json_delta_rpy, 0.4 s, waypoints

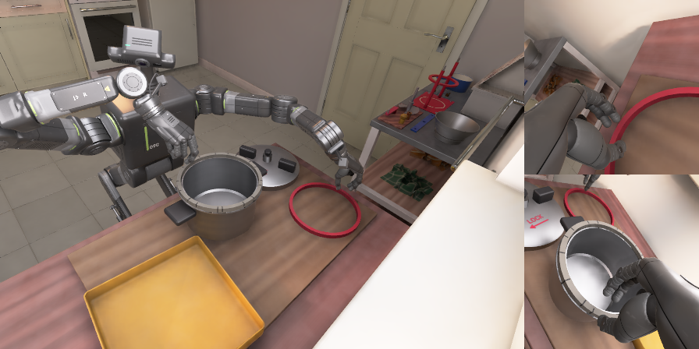R 372 -90 211, 0 -1 -100, 87 48 0, 26, tips 15 27 125, 24 67 125, 6 67 125, -10 40 66, -21 39 60. L 687 332 71, 0 0 -100, -61 -80 0, 26, tips 15 -26 124, 23 -67 125, 6 -68 125, -10 -40 66, -21 -39 60. Base. Camera 957 -430 720, -49 58 -65, 71 70 9

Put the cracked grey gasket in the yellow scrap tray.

{"right": {"position": {"x": 0.0, "y": 0.9, "z": -45.3}, "thumb": {"thumb_x": 0.1, "thumb_y": -0.3, "thumb_z": 0.1}, "index": {"index_x": 0.0, "index_y": 0.2, "index_z": 0.0}, "middle": {"middle_x": 0.0, "middle_y": 0.2, "middle_z": 0.1}, "ring": {"ring_x": 0.0, "ring_y": 0.0, "ring_z": 0.1}, "little": {"little_x": 0.2, "little_y": 0.0, "little_z": 0.1}}, "left": {"position": {"x": 0.6, "y": 0.1, "z": 0.0}, "rotation": {"roll": 0.1, "pitch": 0.2, "yaw": 0.2}, "thumb": {"thumb_x": -0.5, "thumb_y": 0.1, "thumb_z": -0.4}, "index": {"index_x": 0.0, "index_y": -0.2, "index_z": 0.0}, "middle": {"middle_x": 0.0, "middle_y": -0.1, "middle_z": 0.0}, "ring": {"ring_x": 0.0, "ring_y": 0.0, "ring_z": 0.1}, "little": {"little_x": 0.6, "little_y": 0.0, "little_z": -0.5}}, "base": {"forward": -0.1, "left": 0.0, "turn_left": 0.0}}
